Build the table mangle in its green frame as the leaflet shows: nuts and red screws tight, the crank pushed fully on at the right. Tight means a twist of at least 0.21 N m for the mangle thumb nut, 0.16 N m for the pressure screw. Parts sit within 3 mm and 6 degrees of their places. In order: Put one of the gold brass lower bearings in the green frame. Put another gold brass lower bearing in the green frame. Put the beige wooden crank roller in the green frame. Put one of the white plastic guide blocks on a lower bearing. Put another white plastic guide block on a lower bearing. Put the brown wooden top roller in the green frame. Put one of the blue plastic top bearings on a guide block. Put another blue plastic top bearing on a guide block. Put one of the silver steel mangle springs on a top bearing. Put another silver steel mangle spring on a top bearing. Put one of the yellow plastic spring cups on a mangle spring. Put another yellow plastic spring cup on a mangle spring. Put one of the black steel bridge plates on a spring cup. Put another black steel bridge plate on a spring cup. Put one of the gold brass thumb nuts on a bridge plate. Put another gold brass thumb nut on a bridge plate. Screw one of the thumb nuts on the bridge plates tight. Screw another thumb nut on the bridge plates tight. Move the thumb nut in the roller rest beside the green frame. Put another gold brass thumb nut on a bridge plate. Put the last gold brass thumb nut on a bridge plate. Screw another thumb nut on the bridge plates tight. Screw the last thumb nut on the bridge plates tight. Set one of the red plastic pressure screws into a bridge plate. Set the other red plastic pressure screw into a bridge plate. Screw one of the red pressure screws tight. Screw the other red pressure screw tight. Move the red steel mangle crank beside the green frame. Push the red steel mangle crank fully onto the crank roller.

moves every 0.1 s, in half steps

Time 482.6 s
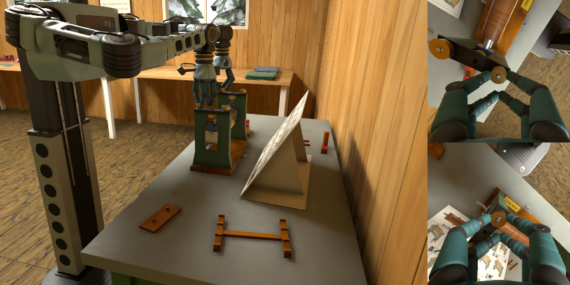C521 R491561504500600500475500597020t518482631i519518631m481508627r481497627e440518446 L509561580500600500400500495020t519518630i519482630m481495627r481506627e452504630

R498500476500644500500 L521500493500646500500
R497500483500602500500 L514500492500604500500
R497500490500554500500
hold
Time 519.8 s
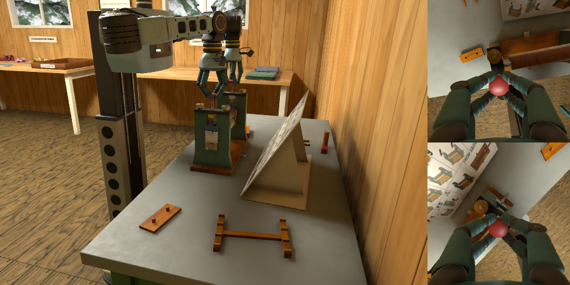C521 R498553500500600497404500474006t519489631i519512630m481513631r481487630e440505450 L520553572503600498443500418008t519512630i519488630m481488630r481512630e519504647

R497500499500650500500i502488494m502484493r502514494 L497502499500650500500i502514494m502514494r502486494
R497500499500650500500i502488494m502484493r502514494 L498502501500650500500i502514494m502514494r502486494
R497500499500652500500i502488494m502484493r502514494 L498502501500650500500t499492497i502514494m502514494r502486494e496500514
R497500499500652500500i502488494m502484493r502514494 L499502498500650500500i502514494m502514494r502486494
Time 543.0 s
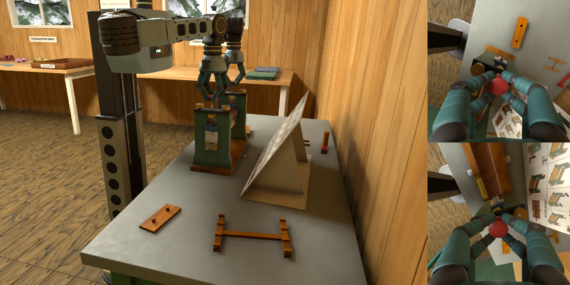C521 R498555500500600500577500437008t519488630i519512631m481512631r481487630e440506449 L520554571500600500600500498009t520512630i519487630m481488630r481512630e520506646

R497500499500652500500 L497500499502652499500
R497500499500652500500 L497498499500652500500
R497500499500654500500 L497500499500652500500
R497500499499654498500 L497500499500652500500
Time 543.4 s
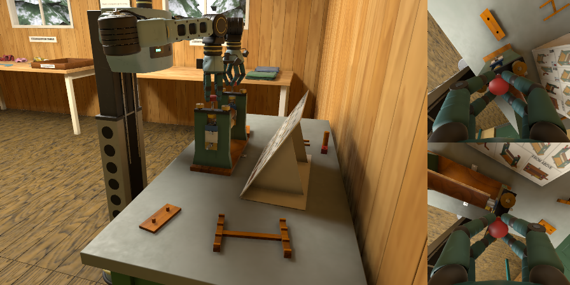C521 R498555500500600500510500401007t519488630i519512631m481512631r481487630e440506450 L520555572500600500570500428009t519512630i519487630m481489630r481512630e520505646

R497500499499654498500 L497500499500652500500
R497500499499652498500e504494500 L497500499500654500500
R497500499502652499500 L499500498500654500500e498498508
R497500499502652499500 L499500498500652500500
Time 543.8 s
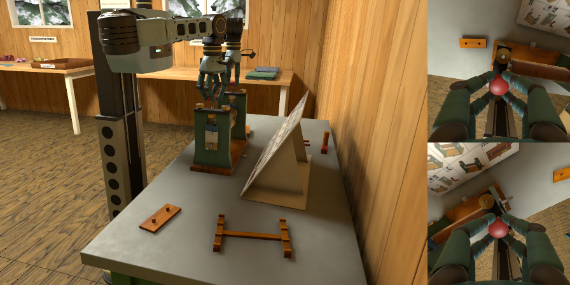C521 R498555500500600500429500430007t519488630i519512631m481512631r481487630e440506449 L520555572500600500487500401009t519512630i519487630m481489630r481512630e520506646

R497500499502652499500 L499500498500652500500
R497500499500652500500 L499500498501652502500
R499500498500652500500 L499500498501652502500
R499500498500652500500 L497500499501652502500
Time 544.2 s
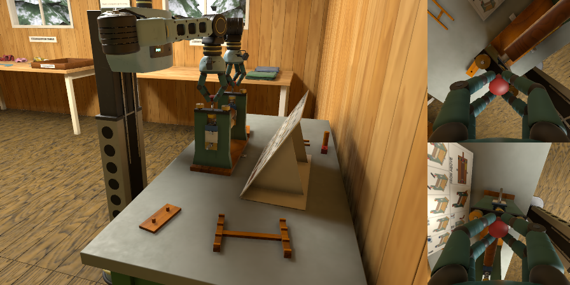C521 R498555500500600500403500522007t519488630i519511631m481512631r481487630e439506449 L520555572500600501410500457009t519512630i519487630m481489630r481512630e520506646

R499500498500654500500 L497500499500652500500
R499500498500654500500 L497500499500652500500
R499500498500654500500 L496500497500654500500e498492505
R498500497500652500500e504494500 L496500497501654502500
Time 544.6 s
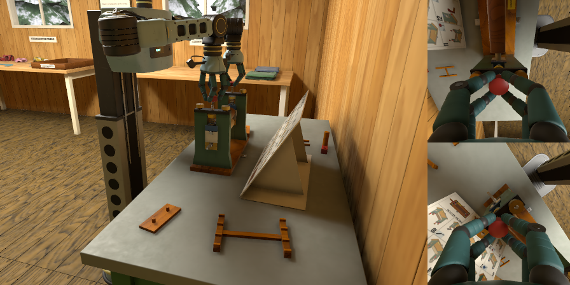C521 R498555500500600500457500590007t519488630i519512631m481512631r481487630e440507450 L520555572501600500410501544009t519512630i519487630m481489630r481512630e520506647

R498500497500652500500t499508497i501484493m501485493r501514493 L496500497501652502500
R498500497500652500500 L496498497501652502500
R496500497500644500500 L496498497502644499500
R496498497501604497500 L497498499502604499500
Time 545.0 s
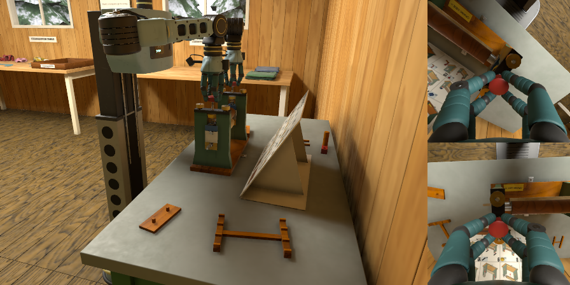C521 R498555500500600500540500592007t519488630i519511631m481512631r481487630e440506450 L520555572500600500475500597009t519512630i519487630m481489630r481512630e520505646

hold
R496498497500520500500
L497498499500504500500
hold
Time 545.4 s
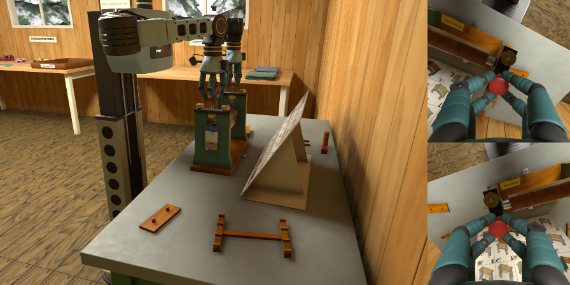C521 R498555500500600500554500584007t519488630i519511631m481512631r481487630e440506449 L520555572500600500489500599009t519512630i519487630m481489630r481512630e520505646

hold
Ri501485493m501485493r501514494
R496498497499498498500t499504498i501492497m501492497r501507497 Lt499494498i500513495m500512495r500489496
R496498497499496498500t500499500i500499500m500499500r500500499 L497498499502496499500t499499499i500505498m500504498r500496498
R496498497500470500500t500498500i500502500m500502500r500498500 L497498499502470499500t499506501i500496500m500495500r500505501
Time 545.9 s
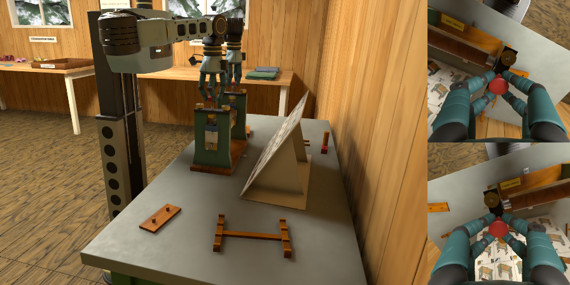C521 R498555500500600500552500585009t519487630i519513631m481513631r481486630e440506449 L520555572500600500488500599010t519513630i519486630m481488630r481512630e520505646

R496500497500428500500t500496500i500504500m500504500r500496500 L497500499500428500500t499508501i500493501m500491501r500508501
R496500497500390500500t500494500i500507499m500507499r500494500 L497500499499390498500t499508501i500493501m500491501r500509501
R497500499500370500500t499493500i500507499m500507499r500493500 L497500499499370498500i500494501r500508501
R497500499500364500500t499496501m500506500r500497501 L496500497499362498500t500501500i500497500m500498500r500503500
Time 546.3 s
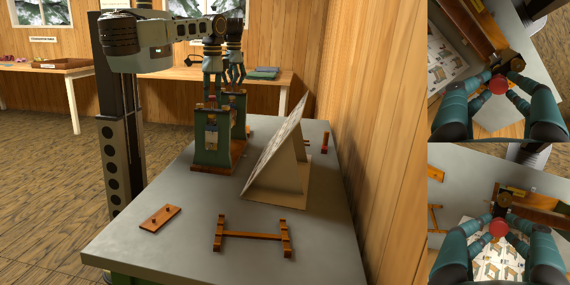C521 R498555500500600500504500600021t519482630i519518631m481518631r481481630e439507449 L520555572501600500441500581024t518521631i519480631m481480631r481520631e520506646

R497500499500362500500i500502500m500502500e508496502 L496500497500360500500i500499500e497494504
R496502497500362500500 L496500497500360500500i500501500r500499500
R496500497500362500500 L497500499500360500500r500499500
R496500497500362500500 L497500499499360498500
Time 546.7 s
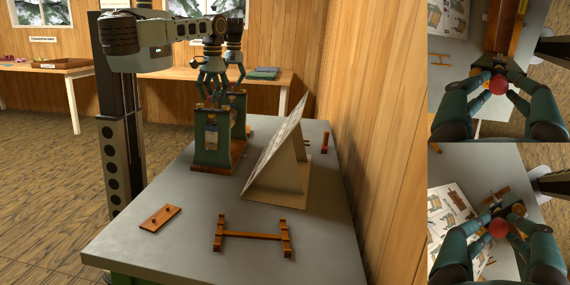C521 R498555500500600500430500572025t518480631i519521631m481520631r481480631e439507449 L520555572500600501401500512024t518520631i519480631m481480631r481521631e520505646

R499500498499362498500 L497500499499360498500
R499500498499360498500 L497500499499362498500
R497500499499360498500e509496504 L496500497500362500500
R497500499500362500500 L496500497500360500500
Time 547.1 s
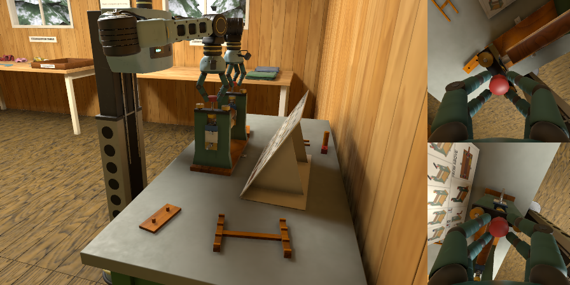C521 R498555500500600500401500488025t518480631i519521631m481520631r481480631e440507449 L520555572500600500430500428024t518520631i519480631m481480631r481520631e520506647

R496502497500362500500 L496498497500360500500
R496500497500362500500 L497498499501360497500e498494505
R496502497500362500500 L499500498501360497500
R497500499500362500500 L499500498502360499500
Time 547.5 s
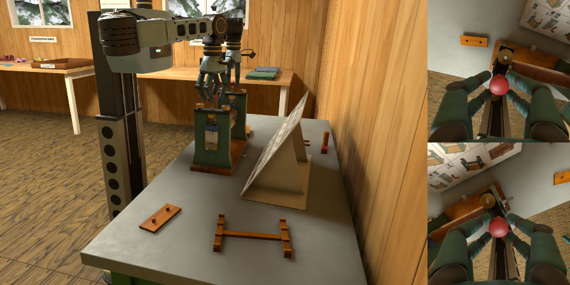C521 R498555500500600500432500427025t518480631i519521631m481520631r481480631e440507449 L520555572501600500495500400024t518520631i519480631m481480631r481520631e520505646

R497500499500362500500 L498500497500360500500
R499500498500362500500e504494500 L496500497500360500500
R496500497500362500500 L496500497499360498500
R496500497500386500500 L497500499499386498500
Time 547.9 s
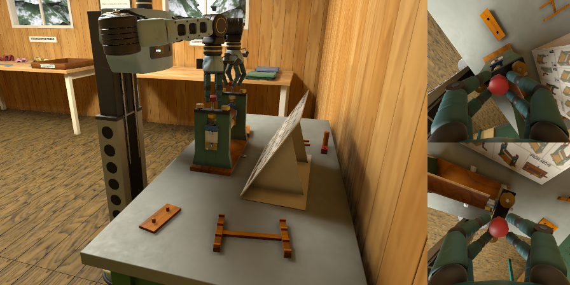C521 R498555500500600500516500401025t518480631i519521631m481520631r481480631e440506450 L520555572500600500577500436024t518520631i519480631m481480631r481520631e520506646

R496502497500428500500 L497500499500430500500
hold
hold
R497500499 L496500497500498500500
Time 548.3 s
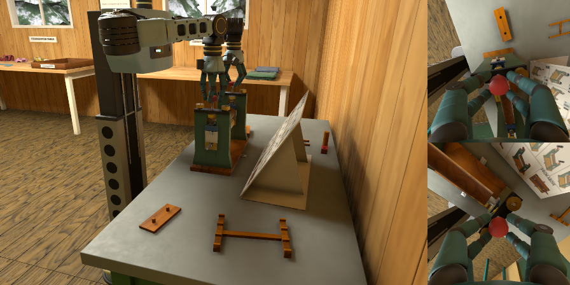C521 R498555500500600500537500407025t518480631i519521631m481520631r481480631e440506450 L520555572500600500588500453024t518520631i519480631m481480631r481520631e520506646

hold
hold
R497500499500504500500t500505500i500496501m500496501r500505500 L499500498502502499500t500495500i500505500m500505500r500495500
R499500498500506500500 L499500498502506499500
R498500497502508499500t500505500i500496500m500496500r500505500 L499500498500508500500i500505500m500505500
